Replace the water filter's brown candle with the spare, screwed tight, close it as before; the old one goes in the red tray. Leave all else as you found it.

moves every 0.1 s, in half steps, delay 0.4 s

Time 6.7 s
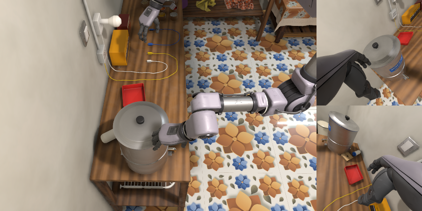C555 R480710508500600500428500430075t515502625i525592626m505592625r489540566l473538560e576655525 L498707359501600500591500459073t515496625i525408626m505407625r485407622l462408608e594663373

Rr500501500 L435498567500536502500
L458502544500524502500l500499500
L479504523500512500500
L492502508500504500500
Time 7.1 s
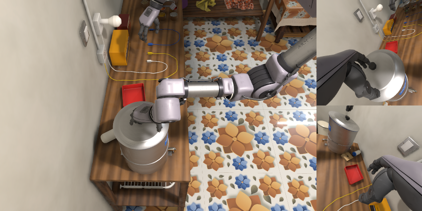C555 R480710507500600500428500430072t515504624i524590626m505590625r489540566l473538560e576655525 L478704378501600500569500428075t515498624i525408626m505408625r485408622l463409608e569652380

hold
hold
hold
R498482494500516500500t500498500i500502500m500502500 L500524500t500497500i500502500m500504500r500503500l501503501
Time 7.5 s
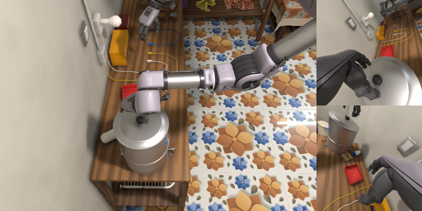C555 R480710507500600500428500430072t515503624i524590626m505590625r489540566l473538560e576655525 L472705384500600500560500420075t515499625i525408626m505408625r485408622l463409608e561647382

R499464486500534500500 L500548500t500494500i500505500m500507500r501507500l501507501
R501446478502550500500m500502500 L500554500t500491500i499508500m500510500r501510500l502509501
R499434476502562500500 L500546500t500489500i499510500m500511500r501511500l502509500
R501426474500566500500 L498526500t500490500i499510500m500511500r501511500l501505498
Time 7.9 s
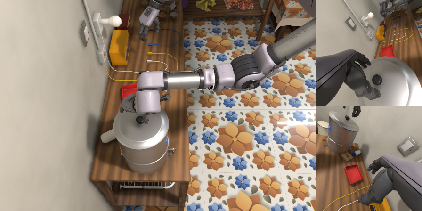C555 R480709507500600500425500434073t515503624i524591626m505591625r489540566l473538560e577655525 L472707384500600500560500420074t515498625i525409626m505408625r485408622l463410609e561647382

R505428476500566500500 L500510500t500490500i499510500m500511500r501511500
R507428478500568500500 Lt500490500i499510500m500511500r501511500l501503499
R507432482500564500500 Lt500490500i499511500m500511500r501511500l501506500
R505444486500550500500 Lt500490500m500505500r500505500l502509500
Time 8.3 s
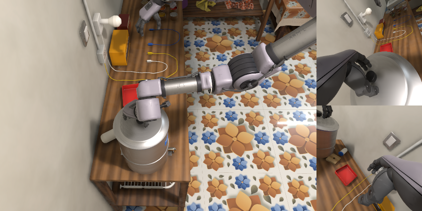C555 R480695502500600500405500470076t515501624i525592626m505592625r489540566l473538560e582660517 L472716384500600500561500420051t515487625i524420626m505421625r486421622l466423611e559645380

R504460490500534498500 Lt500494500i499507500m500502500r500505500l502510500
R502480494502518498500 Lt500494499i500505499m500503499r500505500l501505500
Lt502479493i499513496m500508497l501505500
Lt503471489i499516494m500510496l501504500
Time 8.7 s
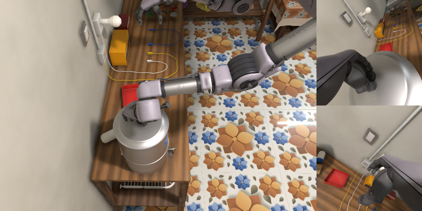C555 R481681498499600500401499515076t515501624i525592626m505592625r489540566l473538560e581664500 L472716384500600500560500420029t515476625i522432626m505432626r487434622l467429609e559645380

hold
R500500500 L500496500t503472490i499517495m500511497r500503500l501504500
L498484500
L498470500m500512496
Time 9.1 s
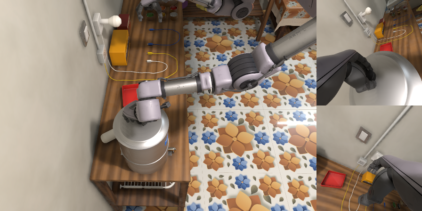C555 R482679498500600500403500523076t515501624i525592626m505592625r489540566l473538560e579664495 L472716384500600500560500420026t515474624i522433626m505433625r488438622l468436609e559645380

L498456500
L500450500
L500454500
L498462500t504471489i499517494m500514495
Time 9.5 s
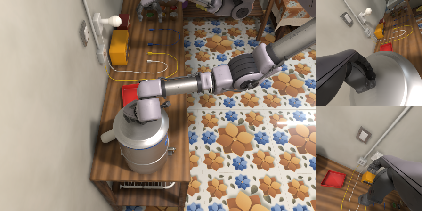C555 R482679498500600500403500523076t515501624i525592626m505592625r489540566l473538560e579664495 L472713384500600500560500420025t514473624i522433626m505432626r488441622l469440609e560646381

L500480500
Lt504473491i499516495m500513495
Lt504474491
Lt504475491i499515495
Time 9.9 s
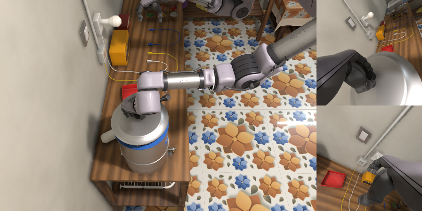C555 R482679498500600500403500523076t515501624i525592626m505592625r489540566l473538560e579664495 L472704384500600500561500420024t515473624i522434626m505432626r488441622l469440609e561647382

L498498500t503476492
Li499514495m500512495
L498498500
L498498502i499514496
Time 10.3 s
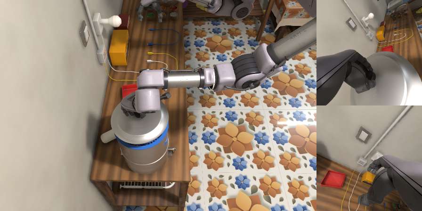C555 R482679498500600500403500523076t515501624i525592626m505592625r489540566l473538560e579664495 L472703384500600500560500420025t515473624i522434626m505432626r488441622l469440609e561647382

hold
Lt503474491i499515495m500513495
hold
Lt503475492i499515495
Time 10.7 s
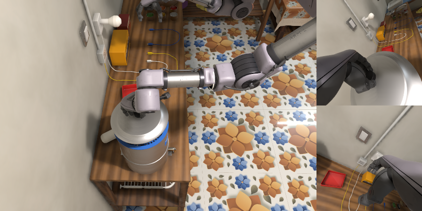C555 R482679498500600500403500523076t515501624i525592626m505592625r489540566l473538560e579664495 L471703384500600500560500420025t515473624i522434625m505433626r488441622l469440609e561647382

B500499502
B500497507
B499493515
B498489523
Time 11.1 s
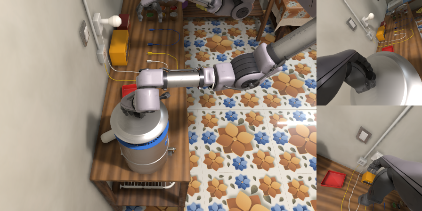C555 R482679498500600500403500523076t515501624i525592626m505592625r489540566l473538560e579664495 L471703385500600500560500420024t515473624i522434625m505433626r488441622l469440609e561647382

B498485531
B498482539
B498479545
B497476553
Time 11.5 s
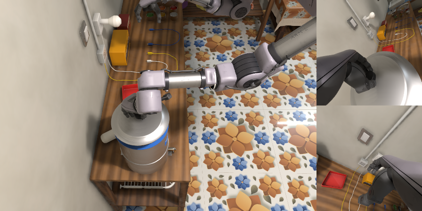C555 R479679495500600501402500519076t515501624i525592626m505592625r489540566l473538560e577664496 L474703382500600500564500423025t515473624i522435625m505433626r488441622l469440609e563647383

B497473559
B497471563
B497467569
B497466572
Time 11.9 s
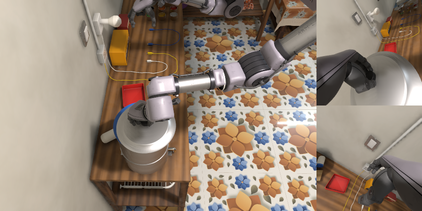C555 R472679485500600501400500505076t515501624i525592626m505592625r489540566l473538560e568664500 L481703372500600500574500432025t515473624i522435625m505433626r488441622l469440609e570647385

B498464577
B498464579
B497462582
B497462582
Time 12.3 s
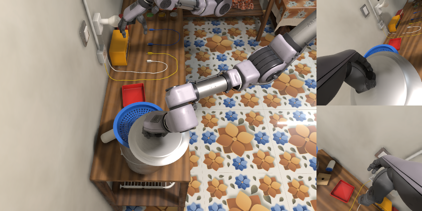C555 R463679469500600501401500485076t515501624i525592626m505592625r489540566l473538560e554664502 L495703360500600500586500448025t515474624i522435625m505433626r488441622l469440609e579647391

R500500500498500500500 Lt503476492i499514496 B497461584
B497461584
B497463581
B497463580
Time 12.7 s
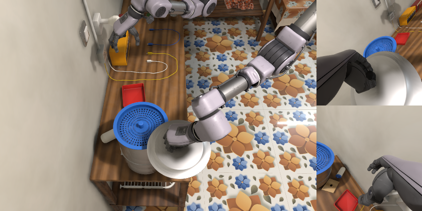C555 R457679447500600501408500461076t515501624i525592626m505592625r489540566l473538560e537664502 L515703349500600500596500471025t515474624i522435625m505433626r488441622l469440609e589647399

B497463579
B497466573
Lt503477493i499513496m500512495 B498468569
B498470565
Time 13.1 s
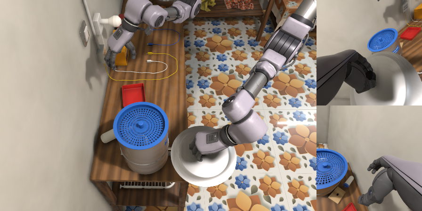C555 R457679423500600500420500440076t515501624i525592626m505592625r489540566l473538560e521664497 L537703343500600500600500496025t515474624i522435626m505433626r488441622l469440609e596647410

B497472560
B497475555
B498477549
B498481542
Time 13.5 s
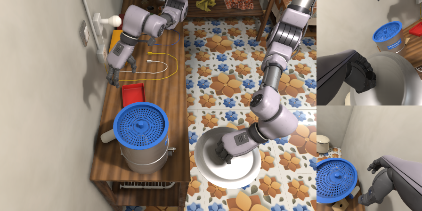C555 R461679404500600500435500424076t515501624i525592626m505592625r489540566l473538560e508664490 L556703343500600500599500517025t515474624i522435626m505433626r488441622l469440609e600647421

B498484534
B498488526
B499492519
B500495511
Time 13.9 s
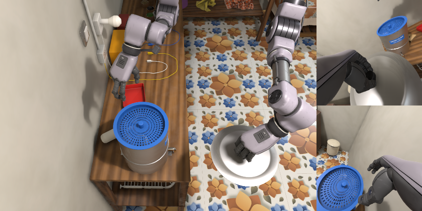C555 R466679391500600500447500415076t515501624i525592626m505592625r489540566l473538560e500664483 L569703345500600500595500531025t515474624i522435626m505433626r488441622l469440609e601647429

R500500500
hold
hold
hold
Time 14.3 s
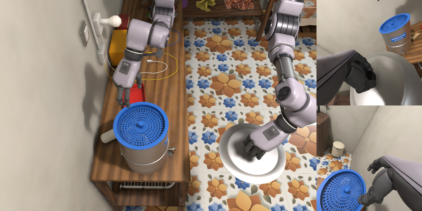C555 R469679386500600500452500412076t515501624i525592626m505592625r489540566l473538560e497664480 L575703346500600500593500537025t515474624i522435626m505433626r488441622l469440609e601647432

hold
R500502500 L500500500
R500510500e500510500 L500508500e500510500
R500524500e500524500 L500522500e500524500
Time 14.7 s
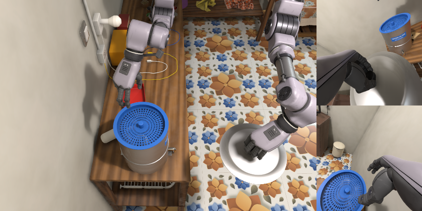C555 R469679387500600500452500412076t515501624i525592626m505592625r489540566l473538560e496664480 L575703346500600500593500537025t515474624i522435626m505433626r488441622l469440609e601647432

R500536500e500536500 L500536500e500536500
R500546500e502542502 L500546500e500540500
R500552500e502542504 L500552500e502542498
R500548500e502542502 L500548500e500542500
R500540500e500540500 L500538498e500540500
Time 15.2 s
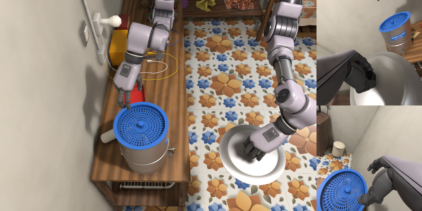C555 R468684386500600500452500412076t515501624i525592626m505592625r489540566l473538560e496668480 L575708346500600500593500537025t515474624i522435626m505433626r488441622l469440609e601651432

R500540498e500542500 L500538498e500542500
R500540500e500542500 L500538500e500542500
R500540500e500542500 L500538500e500542500
R500542500e500542500 L500540500e500542500
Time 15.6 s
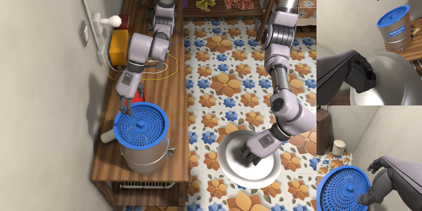C555 R468694386500600500452500412076t515501624i525592626m505592625r489540566l473538560e497677481 L575719346500600500593500537025t515474624i522435626m505433626r488441622l469440609e601660432

R500540500e500542500 L500540500e500542500
R500540500e500542500 L500540500e500542500
R500540500e500542500 L500538498e500542500
R500538500e500542498 L500536498e500542500
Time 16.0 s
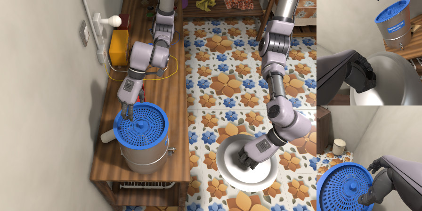C555 R468703386500600500452500412076t515501624i525592626m505592625r489540566l473538560e497686481 L575727346500600500593500537025t515474624i522435626m505433626r488441622l469440609e601669432

R500530500e498540496 L500528500e498542502
R500518498e498528496 L500516500e498530502
hold
hold
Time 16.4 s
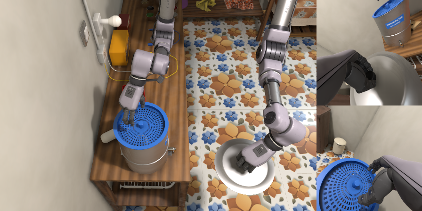C555 R469712387500600500452500412076t515501624i525592626m505592625r489540566l473538560e497696481 L575736346500600500593500537025t515474624i522435626m505433626r488441622l469440609e601678432

R500500500
hold
hold
R508514494500482500500t500505500i500497500m500497500
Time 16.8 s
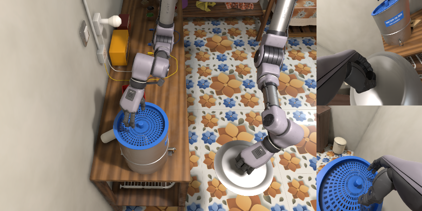C555 R469714386500600500452500412076t515501624i525592626m505592625r489540566l473538560e496699480 L575738346500600500593500537025t515474624i522435626m505433626r488441622l469440609e601682432

R515526489500466500500t500509500i499494500m500493500
R514526491500466500500t500511500i499491500m500490500
R510524492500474500500t500512500i499490500m500489500
R506532496500486500500t500511500i499489500m500489500
R502540498t500511500i499489500m500489500 Lm500513495
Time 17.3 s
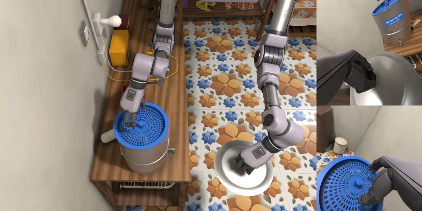C555 R470716386500600500460500408073t515503624i525591626m505591625r489540566l473538560e495699481 L575738346500600500593500537025t515474624i522435626m505433626r488441622l469440609e601682432

R502528500t500509500i499489500m500489500
Rt500509500i499489500m500489500
Rt500509500i499489500m500489500
Rt500509500i499489500m500489500
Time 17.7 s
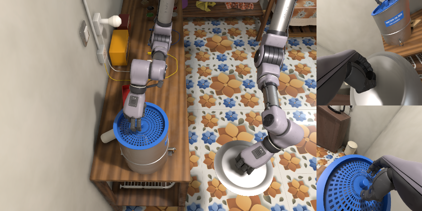C555 R472722384500600500475500403046t515517624i523578626m505578625r489540566l473538560e494699483 L575738346500600500593500537025t515474624i522435626m505433626r488441622l469440609e601682432

Rt500509500i499493500m500495500
Rt499500500i500497499m500496499
Rt501513496i499492497m500493497r500500499l500500499
Rt503527489i499485494m500487493r500500497l500500497
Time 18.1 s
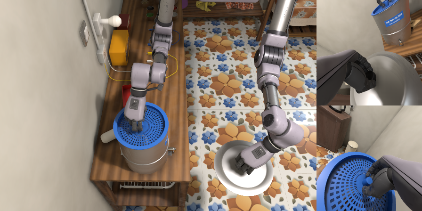C555 R472724384500600500475500403021t515528624i522565626m505564626r489540566l473538560e494699483 L575738346500600500593500537025t515474624i522435626m505433626r488441622l469440609e601682432

Rt505537482i498481492m500483491
Rt505536482i498480492m500483491r500500497
R500496500t505537481i498478491m500481490r500500497l500500498
R500474500t505536482l500500498
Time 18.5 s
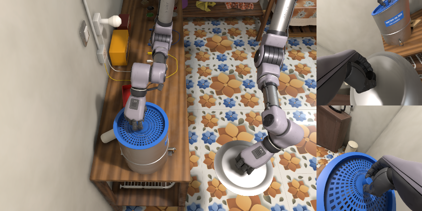C555 R472724384500600500475500403014t515531624i522561625m505560625r489540565l473538559e494699483 L575738346500600500593500537025t515474624i522435626m505433626r488441622l469440609e601682432

R498454502t505535483r500500497l500500498
R493454520t504532485i498480492m500482491l500500498
R488466547500502500500t504529487i498481493m500484492r500501497l500501498
R480484585500506500500t504527489i499482494m500485493r500501497l500501498
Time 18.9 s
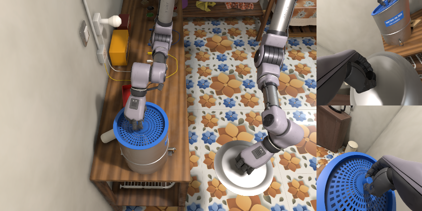C555 R472722385500600500475500403013t515533624i522561626m505560625r489540561l473538556e494699483 L575738346500600500593500537025t515474624i522435626m505433626r488441622l469440609e601682432

R476494613500506500500t504526490i499483494l500501498
R478500629500506500500t503524491i499484494m500487494r500501498l500501498
R482500627498504500500t503523491i499485494
R490500618t502521492i499487495m500489495r500501499l500501499
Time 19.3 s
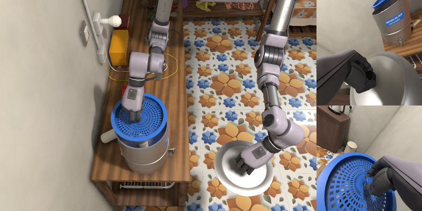C555 R469715394500600500473500404013t515532624i522561626m505560625r488541558l473538553e487698492 L575738346500600500593500537025t515474624i522435626m505433626r488441622l469440609e601682432

R497500610498500500500m500490495l500501499
R503506596498498500500t503523492i499486495m500489495r500501500
R510514589498496500500t503526490i499485494m500488494
R520522579498494498500t503527489i499484494m500487494
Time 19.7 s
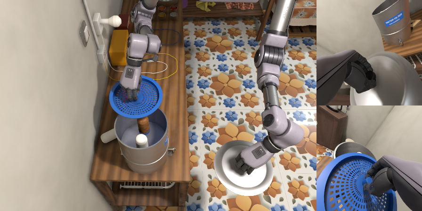C555 R466715422499600498470498405013t515531624i522560626m505559625r488542556l472539551e463681526 L575738346500600500593500537025t515474624i522435626m505433626r488441622l469440609e601682432

R527532565500494496500
R529540554502494498500t504528489
R534550540502490500500
R539560528504488500500
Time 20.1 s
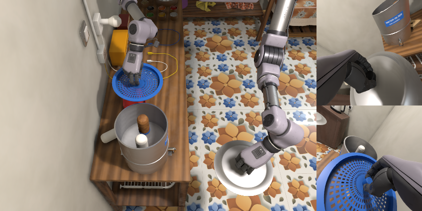C555 R468717441498600496473496404013t515531624i522560626m505559625r488543556l472540551e445650540 L574738346500600500593500537025t515474624i522435626m505433626r488441622l469440609e601682432

R551578515504488498500
R562592503504484498500
R568602493504482498500t503527489
R571606487504482500500
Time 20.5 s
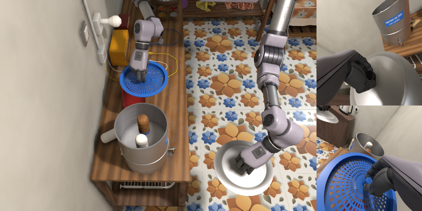C555 R475728450499600498479498402013t515531624i522560626m505559625r488543556l472540551e473664555 L575738346500600500593500537025t515474624i522435626m505433626r488441622l469440609e601682432

R569602481502482500500
R567602479500482500500
R559606479498486500500
R553612481498488500500
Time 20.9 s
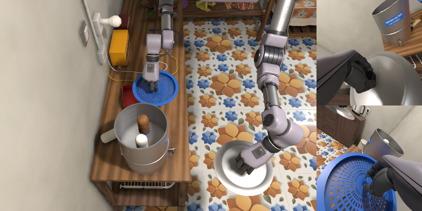C555 R489750449500600501491501400013t515531624i522560626m505559625r488543556l472540551e508681549 L575738346500600500593500537025t515474624i522435626m505433626r488441622l469440609e601682432

R539608486500490500500
R522600493500494500500
R508576496
R502548500 Lt502477493i499512496m500513494
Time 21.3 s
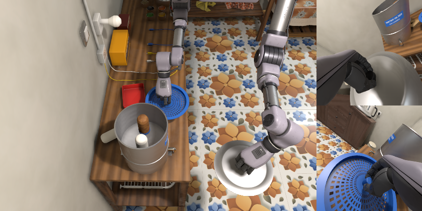C555 R503773445500600500503500400013t515531624i522560626m505559625r488543556l472540551e521688537 L575738346500600500593500537025t515474624i522435626m505433626r488441622l469440609e601682432

R500524500
hold
Lt502475492i499512496m500513494
Lt503474491i499513496m500514494
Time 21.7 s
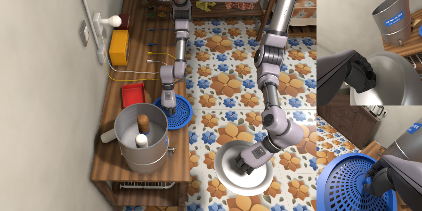C555 R506790443500600500505500400013t515531624i522560626m505559625r488543556l472540551e521692528 L575738346500600500593500537025t515474624i522435626m505433626r488441622l469440609e601682432

Rt504525490i499485494m500488494 Lt503473491
R500500500500498500500t502512497i499493498m500494498
R500500500500496500500t499500500i500500501m500500501
Rt500499500i500501500m500501500
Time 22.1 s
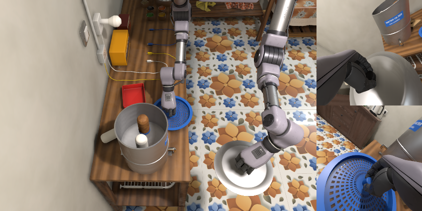C555 R506791444500600500505500400013t515531624i522560626m505559625r488543556l472540551e520693528 L575738346500600500593500537025t515474624i522435625m505434625r488441622l469440609e601682432

R500500500500502500500
R500484500t500500499i500501499m500501499
R500456500500502500500t500499500i500501500m500502500
R492424496500508500500t500496500i501506500m500506500r500499501l500500501
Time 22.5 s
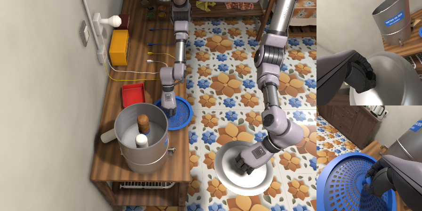C555 R506791444500600500507500400017t515529624i522561627m505560626r488543556l472540551e520693528 L575738346500600500593500537025t515474624i522435625m505434625r488441622l469440609e601682432

R480398491502518500500t500492500i501509499m500509500r500498505l500499504
R467386486502528500500t500490500i501511499m500511500r500497506
R453384482500540500500t500490500i501511500m500511500r500498507l500499504
R445390479500548498500t500489500i501511500m500511500r500499505l500499504
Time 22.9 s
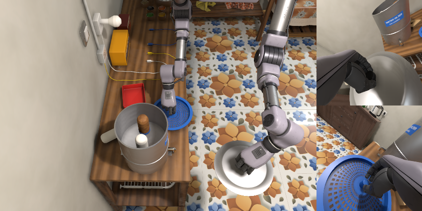C555 R505782443500600500503500400020t515528624i522564626m505563625r488543556l472540551e522690532 L575738346500600500593500537025t515474624i522435625m505434625r488441622l469440609e601682432

R441390477500552498500t500489500i501510500m500511500r500500504l500499504
R441392475500556500500t500488500i501510500m500511500l500499504
R439392471500560502500t500491500i501509500m500510500
R442392463500566500500t500495500m500506500
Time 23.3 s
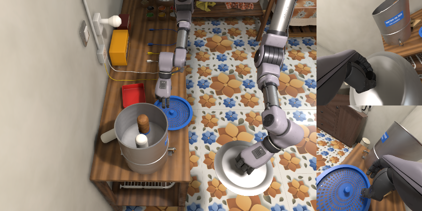C555 R496758440501600500476500403046t515516624i523577625m505577625r489540564l473539556e524687537 L575738346500600500593500537025t515474624i522435625m505434625r488441622l469440609e601682432

R442396455500570500500
R449406443500574500500
R457424432500574502500
R468444420502576502500
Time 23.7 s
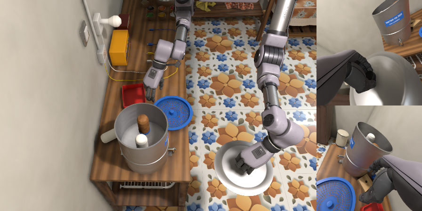C555 R484735434502600499437500422070t515504624i524589625m505589626r489540566l473538560e524691530 L575738346500600500593500537025t515474624i522435625m505434625r488441622l469440609e601682432

R478466411502576500500
R487490401502576500500
R493512398504574500500
R498522418504562500500
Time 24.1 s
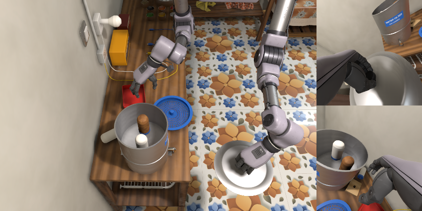C555 R474718421501600498406500467071t515504624i524589625m505589625r489540566l473538560e522699502 L575738346500600500593500537025t515474624i522435625m505434625r488441622l469440609e601682432

R499522442502546502500
R500516468500528500500
R499508486500512500500
hold
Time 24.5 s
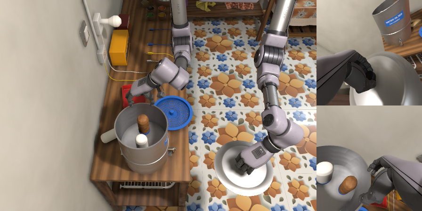C555 R472719401501600500402501520071t515504624i524589625m505589625r489540566l473538560e518697470 L575738346500600500593500537025t515474624i522435625m505434625r488441622l469440609e601682432

hold
hold
R500522498500504500500t500504500i500497500m500498500
R500540498500510500500t500506500i499495500m500495500
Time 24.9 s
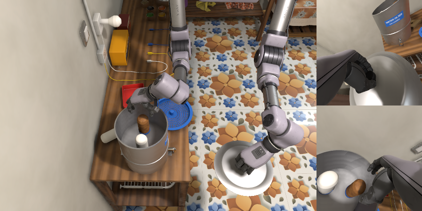C555 R472721397500600500405500532071t515504624i524589625m505589625r489540566l473538560e516695464 L575738346500600500593500537025t515474624i522435625m505434625r488441622l469440609e601682432

R500544498500510500500i499495500
R500540498500506500500t500505500m500498499
R500540500498504500500t501516499i499492500m500493499r500500498l500500498
R500542500t500501500i500499500m500499500r500500501l500499500
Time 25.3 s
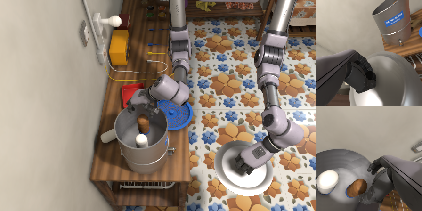C555 R472725397500600500406500535065t515507624i524587625m505587626r489540566l473538560e516695464 L575738346500600500593500537025t515474624i522435625m505434625r488441622l469440609e601682432

R500526500t500497500r500500501
R500510500t500493500r500500501l500500501
hold
Rt500499500
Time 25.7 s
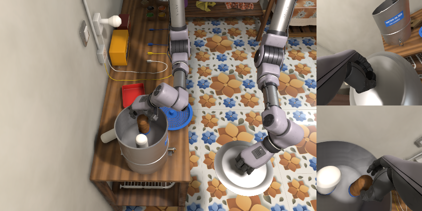C555 R472734396500600500408500539050t515516624i524580625m505581625r489540565l473538559e515696465 L575738346500600500593500537025t515474624i522435625m505434625r488441622l469440609e601682432

Rt500503500i500498500m500498500
R500500500500498500500t500507500i499495500m500495500
R500500500500494500500t500510500i499491500m500491500
R500500500500494500500t500511500i499490500m500490500
R500500500500494500500t500503500i500499500m500499500
